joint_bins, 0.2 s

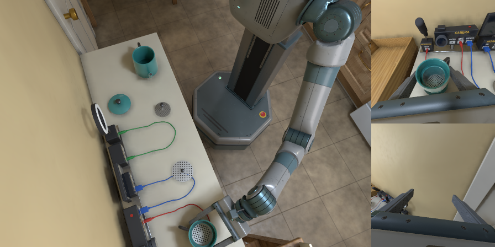R joints 55 76 6 141 -106 89 47, 492 -410 1433, 95 7 -29, 8 -100 -1, 128. L joints 25 24 4 93 -144 69 -15, 772 394 935, 76 -17 -62, -23 -97 0, 96. Torso joints 787. Base. Camera 784 322 1917, -25 -25 -94, -72 70 1

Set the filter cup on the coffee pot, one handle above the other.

126 128 130 128 128 128 128 255 133 128 130 137 126 141 133 175 128 128 128 128
